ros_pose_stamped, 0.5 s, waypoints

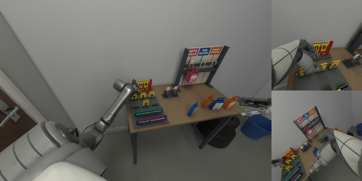R 661 -151 306, 2 86 -50, 99 -9 -10, 104, tips 9 -10 133, 25 112 135, 7 113 135, -11 113 131. L 689 422 117, 50 -47 -73, -69 -73 0, 30, tips 15 -28 134, 24 -74 135, 7 -73 135, -12 -75 132. Base. Head 36 39. Camera 125 50 649, 63 46 -63, 59 -81 0
right_pose: {position: {x: 0.6614, y: -0.1508, z: 0.3064}, orientation: {x: -0.655, y: -0.567, z: -0.337, w: 0.368}}
right_gripper: {position: 0.1037}
right_thumb: {thumb_x: 0.0088, thumb_y: -0.0099, thumb_z: 0.1331}
right_index: {index_x: 0.0249, index_y: 0.1122, index_z: 0.1349}
right_middle: {middle_x: 0.0065, middle_y: 0.1127, middle_z: 0.1354}
right_ring: {ring_x: -0.0114, ring_y: 0.1131, ring_z: 0.1314}
left_pose: {position: {x: 0.6887, y: 0.4223, z: 0.1168}, orientation: {x: 0.864, y: -0.343, z: 0.343, w: 0.134}}
left_gripper: {position: 0.0295}
left_thumb: {thumb_x: 0.0148, thumb_y: -0.0279, thumb_z: 0.1343}
left_index: {index_x: 0.0243, index_y: -0.0739, index_z: 0.1355}
left_middle: {middle_x: 0.0070, middle_y: -0.0734, middle_z: 0.1354}
left_ring: {ring_x: -0.0117, ring_y: -0.0748, ring_z: 0.1316}
base: {forward: 0.0000, left: 0.0000, turn_left: 0.000}
head: {pan: 0.625, tilt: 0.673}

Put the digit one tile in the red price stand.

right_pose: {position: {x: 0.6614, y: -0.1506, z: 0.3065}, orientation: {x: -0.655, y: -0.567, z: -0.338, w: 0.368}}
left_pose: {position: {x: 0.6960, y: 0.4147, z: 0.0998}, orientation: {x: 0.864, y: -0.344, z: 0.342, w: 0.136}}
left_gripper: {position: 0.0208}
left_thumb: {thumb_x: 0.0158, thumb_y: -0.0329, thumb_z: 0.1343}
left_index: {index_x: 0.0253, index_y: -0.0689, index_z: 0.1355}
left_middle: {middle_x: 0.0060, middle_y: -0.0684, middle_z: 0.1354}
left_ring: {ring_x: -0.0117, ring_y: -0.0688, ring_z: 0.1316}
base: {forward: 0.0000, left: 0.0001, turn_left: 0.000}
